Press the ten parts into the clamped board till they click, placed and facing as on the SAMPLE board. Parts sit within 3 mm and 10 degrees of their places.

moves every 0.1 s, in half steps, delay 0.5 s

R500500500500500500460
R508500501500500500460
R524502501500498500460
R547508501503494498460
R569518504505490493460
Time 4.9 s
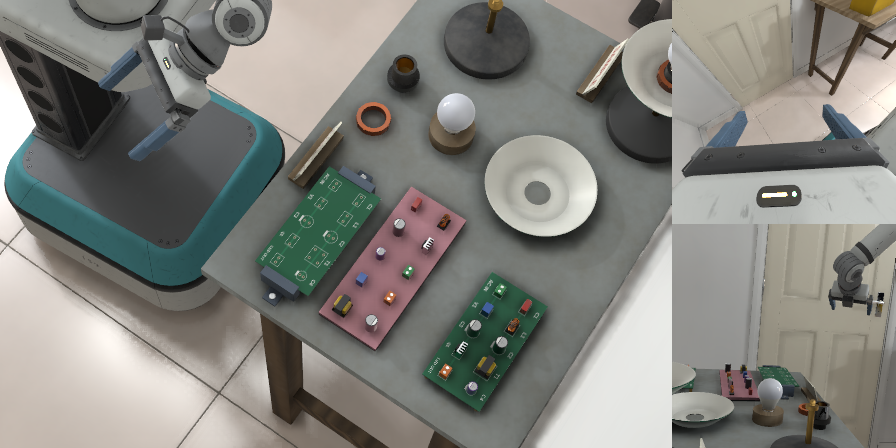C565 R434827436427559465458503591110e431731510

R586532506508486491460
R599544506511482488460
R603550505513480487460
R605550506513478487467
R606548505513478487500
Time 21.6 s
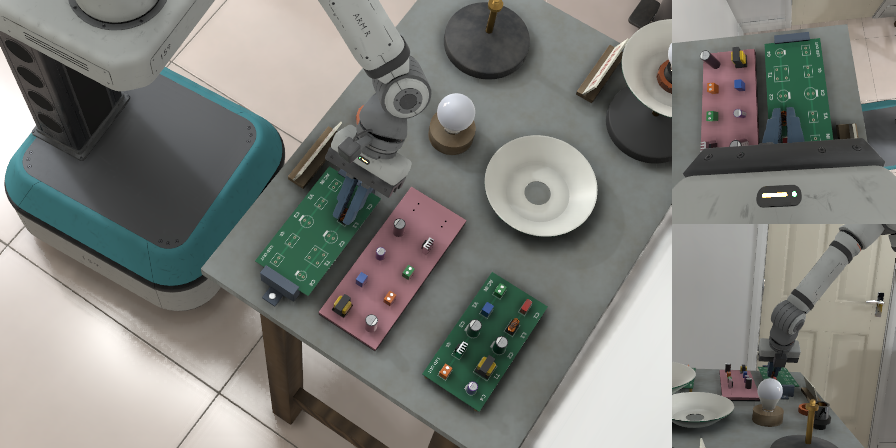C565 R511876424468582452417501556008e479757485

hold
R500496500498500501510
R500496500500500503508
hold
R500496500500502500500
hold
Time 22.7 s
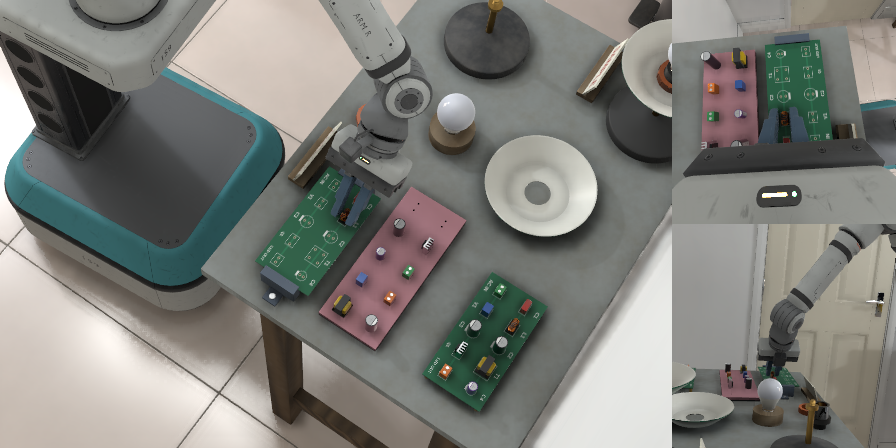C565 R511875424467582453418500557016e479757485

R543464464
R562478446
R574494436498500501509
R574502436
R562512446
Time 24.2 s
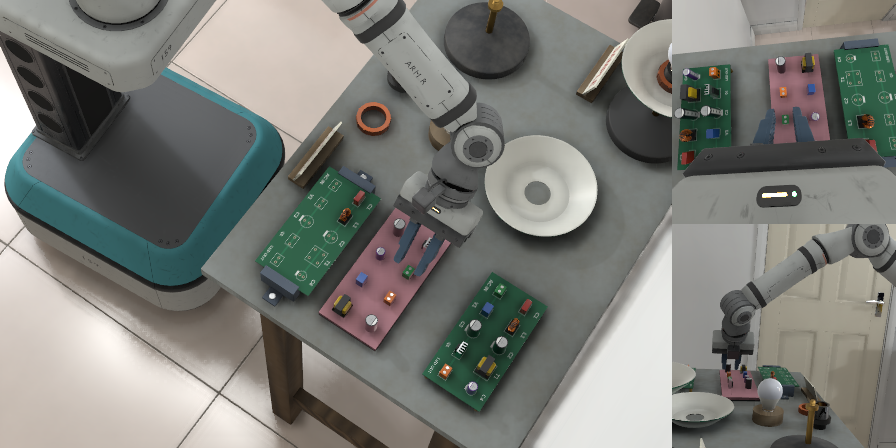C565 R534872403467581452418500557025e489774476

R499534498
R499538498
R500530500
R498516501502498499500
hold
R500498500500500500500
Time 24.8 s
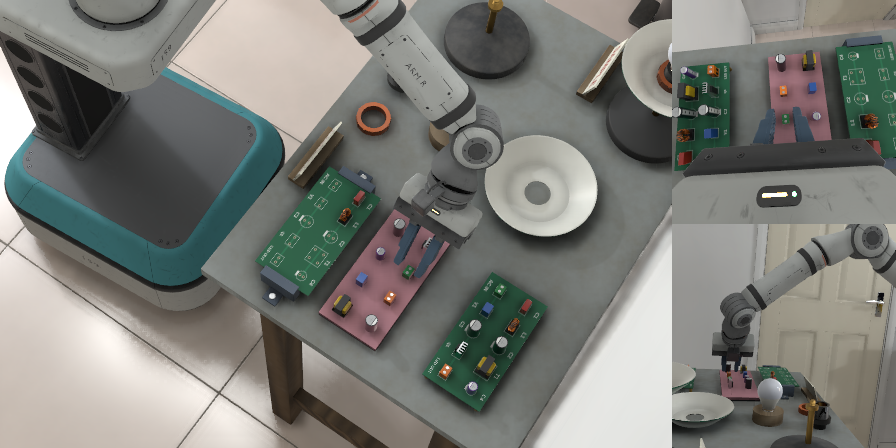C565 R534875403467581452418500557025e490775475

R500498500500500500475
R500500500500500500500
hold
hold
hold
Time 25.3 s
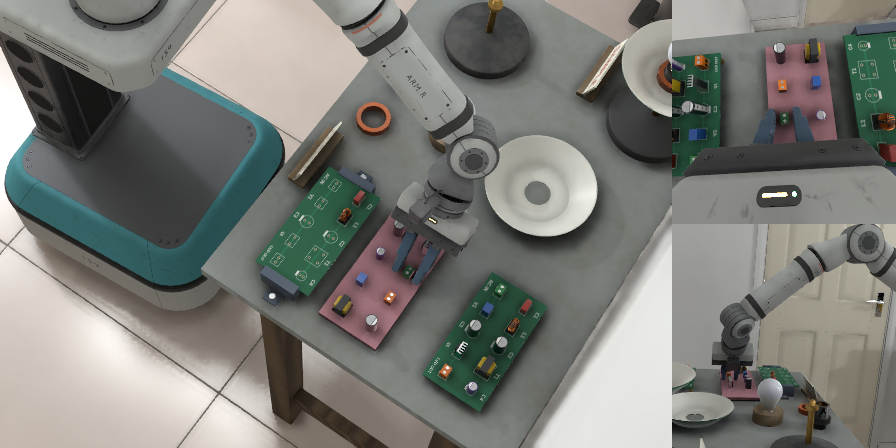C565 R534880403467582452417500556025e491778474

hold
hold
hold
hold
hold
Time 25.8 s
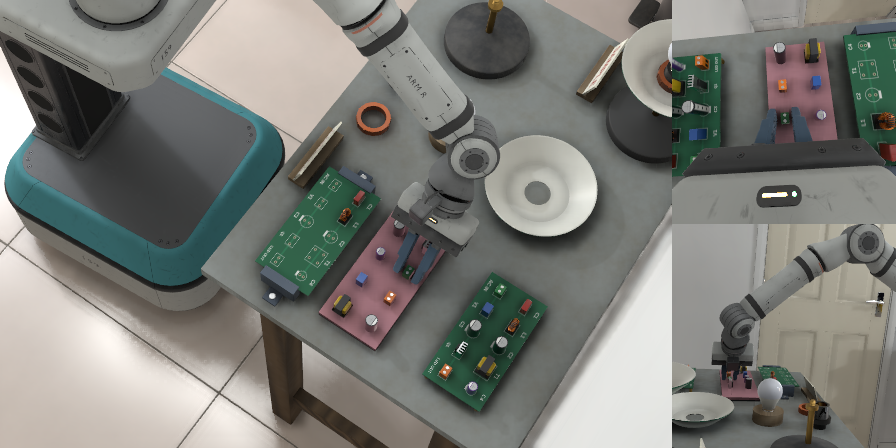C565 R534881403467582452417500556017e491778474

R500486500
R500470500500504500500
R497462502499514498500
R495466504499524498500
R495470504500532500500
R494474505498536501500
R492476506497536500500
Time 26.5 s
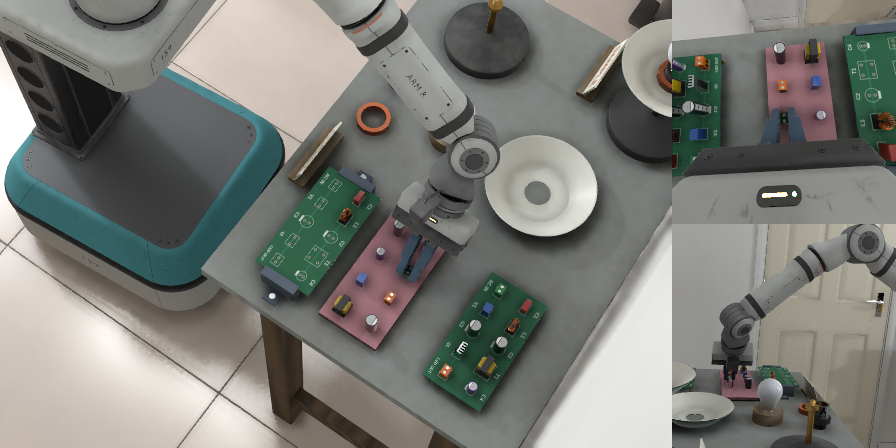C565 R534880403467581452417500556011e491777474

R493478508499536498500
R493476508500538497500
R492478509499538498500
R490480510499538498500
R489480512500536497500
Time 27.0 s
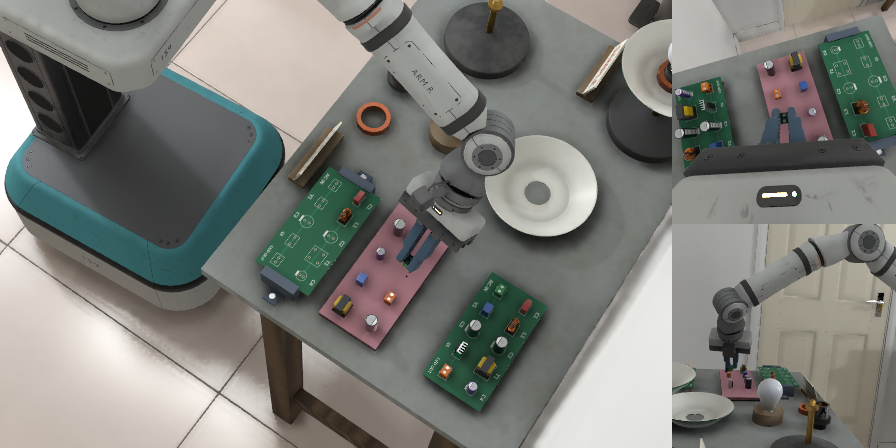C565 R533871404458581460433501574011e491778474

R487482513500536497500
R487482516502538499500
R487484516502538499500
R484488515502536499500
R482490517502536499500
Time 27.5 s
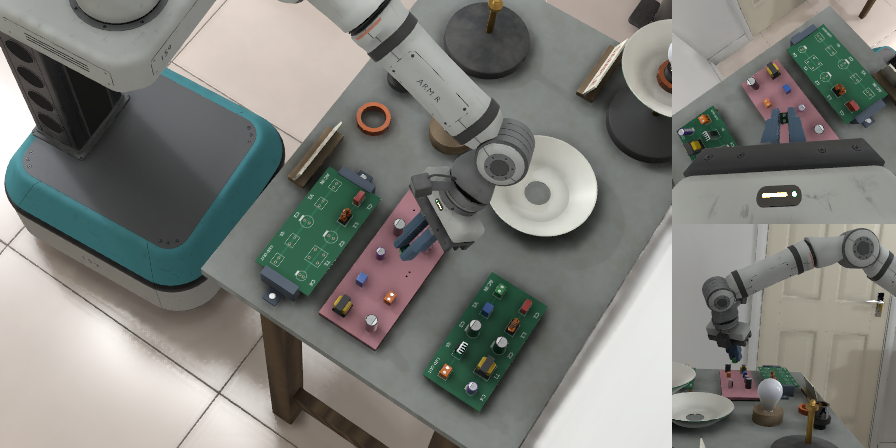C565 R531865406448582476462503593011e492781471

R484490518502538499500
R484492518502538499500
R482494519502536499500
R482496519500536500500
R484496518500538500500
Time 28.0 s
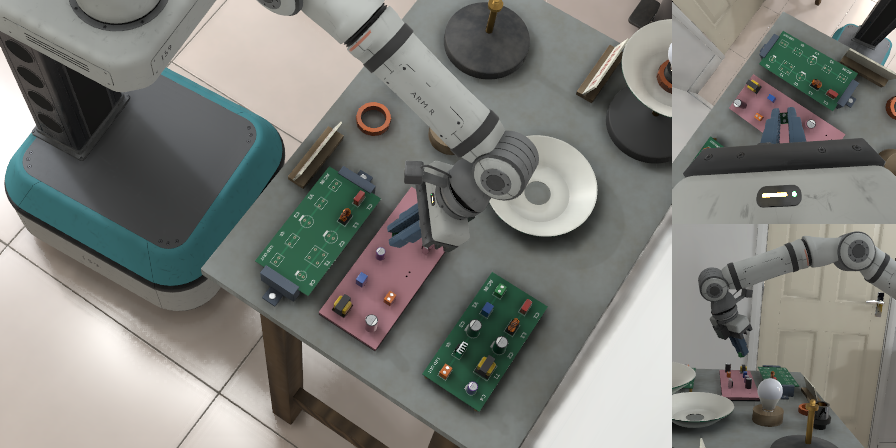C565 R527861410445583495496503600011e490783468

R484496518502538499500
R484496518502538499500
R484496518502538499500
R487498518500536500500
R485498517500536500500
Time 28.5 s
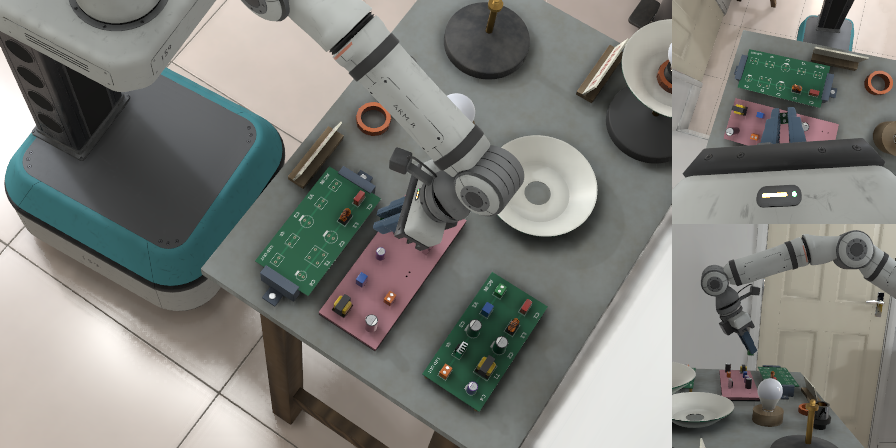C565 R523859415448584515530502595011e487782465

R485498517503536500500
R485500517503538500500
R485500517502538499500
R485498517502536499500
R485498517502536499500
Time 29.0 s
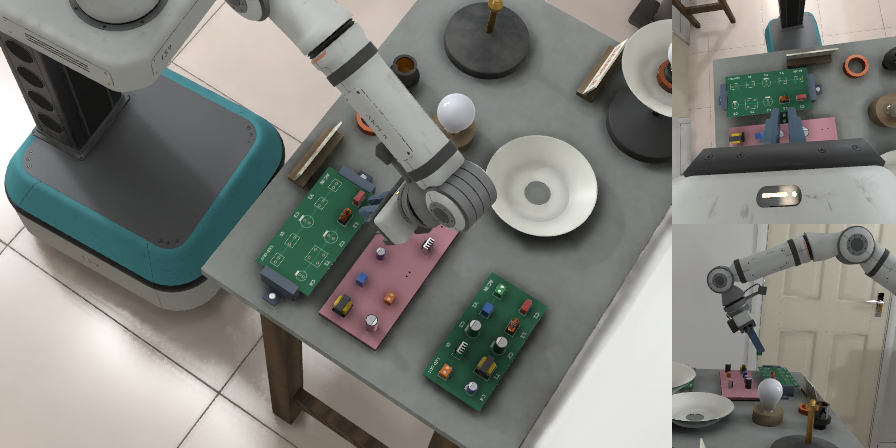C565 R519858420457584533562501579011e482778463

R487500516502538499500
R487500516503538500500
R487500516503536500500
R488502514502536499500
R488500514502538499500
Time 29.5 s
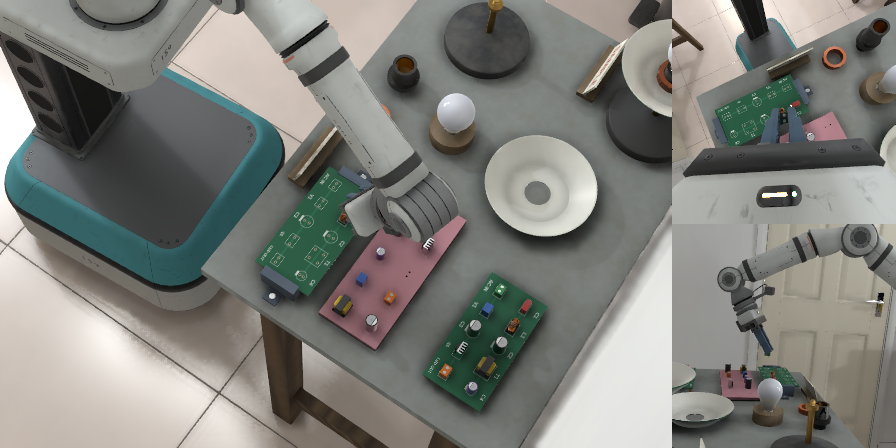C565 R515858424471584547585500553011e475772461

R488500514502538499500
R487502513500538500500
R487504513501536502500
R487506513503536500500
R489508512502536499500
